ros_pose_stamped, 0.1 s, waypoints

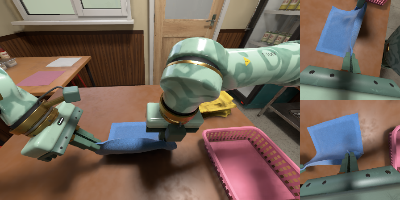R 431 -64 113, 14 8 -99, -5 -99 -9, 4. L 428 122 111, 3 -50 -86, -100 -2 -2, 4. Base. Head -6 40. Camera 265 -9 391, 76 -8 -64, -10 -99 0
right_pose: {position: {x: 0.4315, y: -0.0638, z: 0.1125}, orientation: {x: -0.996, y: 0.027, z: -0.071, w: 0.043}}
right_gripper: {position: 0.0037}
left_pose: {position: {x: 0.4277, y: 0.1224, z: 0.1111}, orientation: {x: 0.687, y: -0.679, z: 0.193, w: 0.176}}
left_gripper: {position: 0.0038}
base: {forward: 0.0000, left: 0.0000, turn_left: 0.000}
head: {pan: -0.100, tilt: 0.699}

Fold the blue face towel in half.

right_pose: {position: {x: 0.4155, y: -0.0636, z: 0.0945}, orientation: {x: -0.995, y: 0.029, z: -0.086, w: 0.046}}
right_gripper: {position: 0.0058}
left_pose: {position: {x: 0.4117, y: 0.1227, z: 0.0925}, orientation: {x: 0.686, y: -0.677, z: 0.200, w: 0.177}}
left_gripper: {position: 0.0010}
base: {forward: 0.0005, left: 0.0005, turn_left: 0.000}
head: {pan: -0.116, tilt: 0.697}
